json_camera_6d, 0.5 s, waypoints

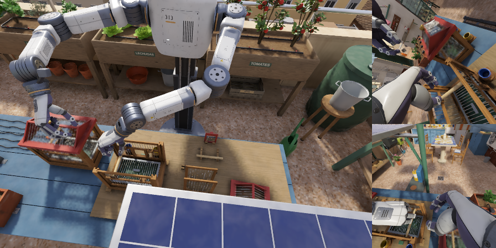R -415 17 658, 53 53 65, -29 84 -45, 29, tips 15 25 125, 24 69 126, 6 69 125, -10 40 66, -21 39 59. L -289 116 745, -5 81 58, 100 8 -2, 26, tips 15 -26 125, 24 -67 125, 6 -68 126, -10 -40 65, -22 -39 59. Base. Camera 923, 3 -59 -81
{"right": {"position": [-0.415, 0.017, 0.658], "rotation": [0.793, -0.050, -0.607, -0.292, 0.843, -0.451], "gripper": 0.029, "thumb": [0.015, 0.025, 0.125], "index": [0.024, 0.069, 0.126], "middle": [0.006, 0.069, 0.125], "ring": [-0.010, 0.040, 0.066], "little": [-0.021, 0.039, 0.059]}, "left": {"position": [-0.289, 0.116, 0.745], "rotation": [0.062, -0.582, 0.811, 0.997, 0.076, -0.021], "gripper": 0.026, "thumb": [0.015, -0.026, 0.125], "index": [0.024, -0.067, 0.125], "middle": [0.006, -0.068, 0.126], "ring": [-0.010, -0.040, 0.065], "little": [-0.022, -0.039, 0.059]}, "base": [0.000, 0.000, 0.000]}

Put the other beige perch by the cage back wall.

{"right": {"position": [-0.415, 0.017, 0.658], "rotation": [0.794, -0.049, -0.606, -0.292, 0.843, -0.451], "gripper": 0.029, "thumb": [0.015, 0.025, 0.125], "index": [0.024, 0.068, 0.125], "middle": [0.006, 0.069, 0.125], "ring": [-0.010, 0.040, 0.066], "little": [-0.021, 0.039, 0.059]}, "left": {"position": [-0.142, 0.126, 0.741], "rotation": [-0.463, -0.555, 0.691, 0.885, -0.338, 0.320], "gripper": 0.026, "thumb": [0.015, -0.026, 0.125], "index": [0.024, -0.068, 0.126], "middle": [0.006, -0.068, 0.126], "ring": [-0.010, -0.040, 0.066], "little": [-0.022, -0.039, 0.058]}, "base": [0.000, 0.000, 0.000]}
